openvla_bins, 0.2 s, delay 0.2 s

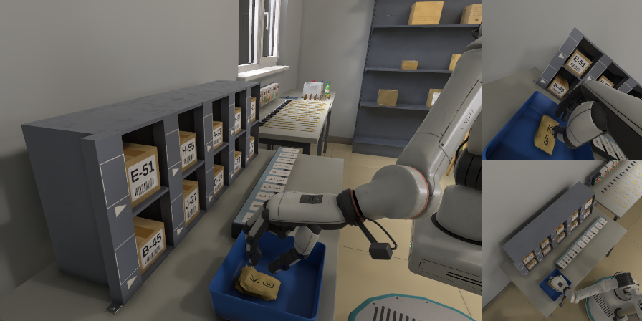R 51 203 595, -37 81 46, -86 -48 16, 20, tips 21 46 177, 33 87 178, 9 87 177, -14 56 91, -30 55 84. Base. Camera 485, 1 -93 -36

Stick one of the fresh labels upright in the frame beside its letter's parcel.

128 126 128 128 128 128 36 128 128 128 128 128 128 128 128 128 128 128 128 128 128 128 128 128 128
